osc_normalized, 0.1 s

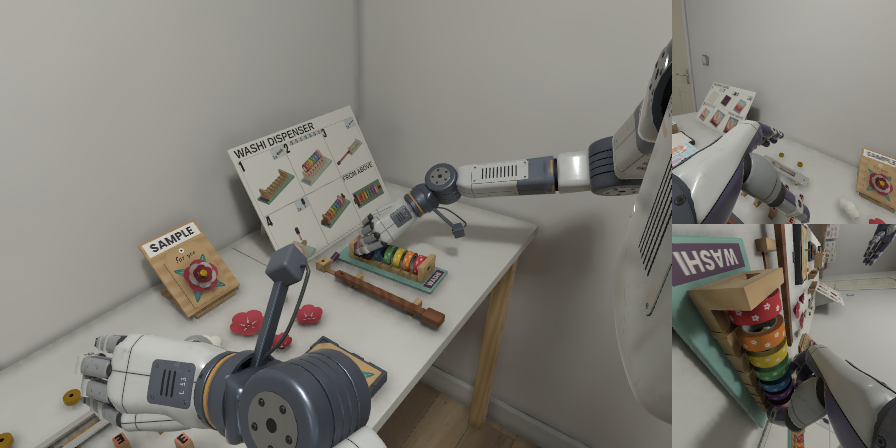R 549 -419 38, 72 -13 -68, 18 98 0, 28, tips 15 15 125, 15 74 125, 6 44 67, -10 41 60, -21 40 54. L 540 170 254, 61 -50 -61, -77 -57 -30, 96, tips 15 12 123, 21 -106 124, 4 -106 125, -13 -107 122, -28 -104 102. Base. Camera 221 396 597, 39 -78 -50, -90 -43 -3

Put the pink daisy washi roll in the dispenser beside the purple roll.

[-0.001, -0.002, 0.052, 0.000, 0.000, 0.000, 0.18, 0.000, -0.037, 0.000, 0.000, 0.048, 0.000, 0.000, 0.000, 0.023, 0.001, 0.001, 0.017, -0.003, 0.000, 0.012, 0.000, 0.000, 0.000, 0.000, 0.000, 0.000, -1.00, 0.000, 0.000, 0.000, 0.000, 0.000, 0.000, 0.000, 0.000, 0.000, 0.000, 0.000, 0.000, 0.000, 0.000, 0.000, 0.000, 0.000, 0.000]
